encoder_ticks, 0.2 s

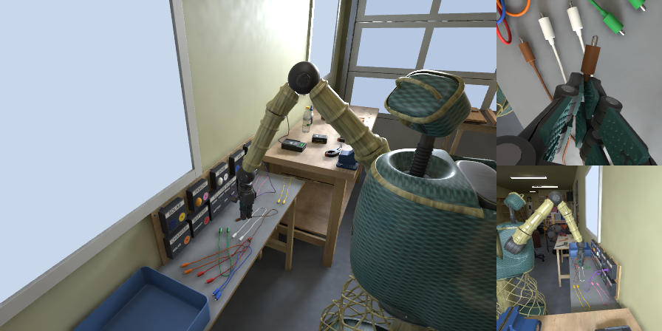R joints 139 -2 5 116 0 -23 -38, 665 -164 84, 2 3 -100, 67 -74 -1, 5. Torso joints 622. Base. Camera 325 843 942, 27 -84 -48, -96 -29 -2
3633,2028,2102,3363,2049,1791,1620,5,622,0,0,2048

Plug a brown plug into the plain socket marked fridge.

3627,2009,2064,3322,2123,1754,1719,0,622,0,0,2048
